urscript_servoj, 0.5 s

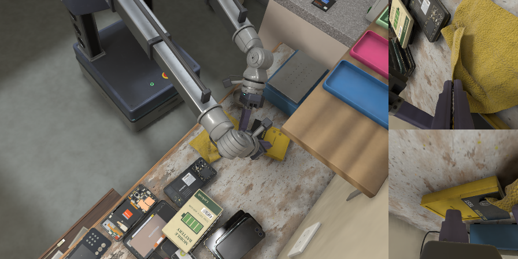R joints 8 215 238 44 -88 91, 928 -123 807, 13 69 -72, -99 17 -2, 0. L joints -16 157 167 32 -54 57, 852 -168 814, 44 -58 -69, -60 37 -70, 2. Torso joints 489. Camera 1074 -638 1740, -31 35 -88, 65 76 7
servoj([0.1361, 0.215, 0.238, 0.7728, -1.5325, 1.5824]) # right
rq_move(255) # right
servoj([-0.2797, 0.157, 0.167, 0.5647, -0.9477, 1.0011]) # left
rq_move(250) # left
set_torso([0.489])

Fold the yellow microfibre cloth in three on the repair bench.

servoj([0.1071, 0.219, 0.238, 0.6539, -1.5303, 1.6193]) # right
servoj([-0.2792, 0.157, 0.167, 0.5648, -0.9486, 1.0022]) # left
rq_move(255) # left
